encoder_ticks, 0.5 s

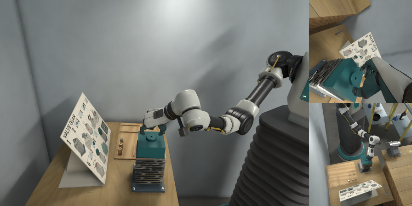R joints 44 -3 69 -41 -88 15, 597 -322 250, -21 -38 -90, 86 -51 1, 35, tips 15 12 125, 15 81 125, 6 43 74, -9 40 65, -21 39 60. Torso joints 401. Base. Camera 974 206 698, -53 -73 -43, -83 55 8
2552,2012,2836,1587,1044,2224,35,15,12,125,15,81,125,6,43,74,-9,40,65,-21,39,60,401,0,0,2048

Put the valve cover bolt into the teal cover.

2573,2086,2925,1737,980,2243,35,15,12,125,15,81,126,6,43,74,-9,40,65,-21,39,60,401,0,0,2048
